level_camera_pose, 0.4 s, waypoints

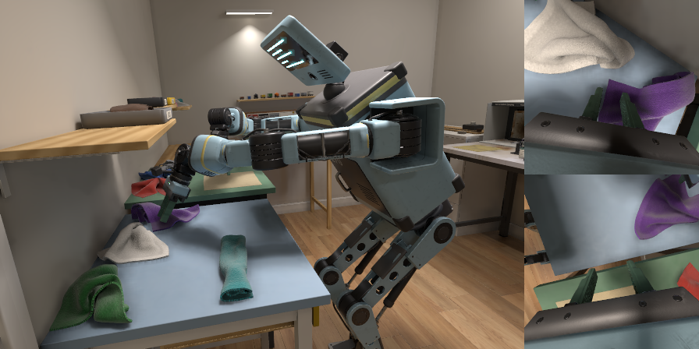R -173 273 1116, -5 97 -23, -98 -9 -19, 54. L -336 356 909, -46 86 -20, -48 -5 88, 32. Base. Camera 1162, -1 25 97, 100 5 0
R457568529495597477402491481054 L416589477454586480452495588032 B500500500

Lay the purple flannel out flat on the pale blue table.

L416596477453586481454495589032
